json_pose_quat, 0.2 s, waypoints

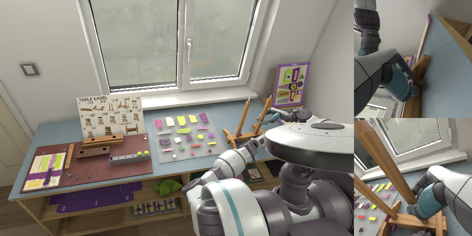R 774 -389 164, 0 82 -57, 100 1 1, 14, tips 22 42 153, 31 76 154, 6 77 154. L 733 -381 36, 75 -25 -61, -2 92 -39, 1, tips 23 -43 153, 26 -72 155, 9 -56 79. Base. Camera -140 383 1112, 73 -16 -67, -19 -98 2
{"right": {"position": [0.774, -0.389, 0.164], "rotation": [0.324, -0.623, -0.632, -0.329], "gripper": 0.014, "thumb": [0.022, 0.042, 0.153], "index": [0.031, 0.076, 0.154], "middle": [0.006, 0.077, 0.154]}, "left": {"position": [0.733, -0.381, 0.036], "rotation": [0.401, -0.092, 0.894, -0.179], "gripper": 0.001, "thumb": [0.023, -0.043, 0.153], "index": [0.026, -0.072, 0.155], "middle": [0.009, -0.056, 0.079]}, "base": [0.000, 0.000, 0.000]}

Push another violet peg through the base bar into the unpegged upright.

{"right": {"position": [0.773, -0.391, 0.154], "rotation": [0.326, -0.625, -0.631, -0.324], "gripper": 0.000, "thumb": [0.023, 0.069, 0.142], "index": [0.029, 0.055, 0.146], "middle": [0.006, 0.066, 0.150]}, "left": {"position": [0.743, -0.381, 0.034], "rotation": [0.404, -0.093, 0.893, -0.175], "gripper": 0.000, "thumb": [0.026, -0.072, 0.141], "index": [0.029, -0.042, 0.142]}}
